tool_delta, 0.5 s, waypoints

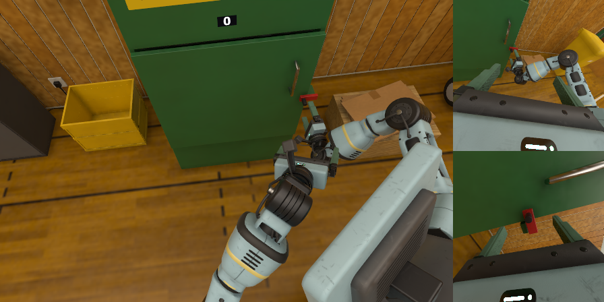R 292 951 694, -14 -1 99, 4 -100 0, 95. L 181 624 341, 41 43 80, 91 -25 -33, 110. Camera 1567, -4 88 48, 100 5 0

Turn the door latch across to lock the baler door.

R501502438501508514515 L500501500
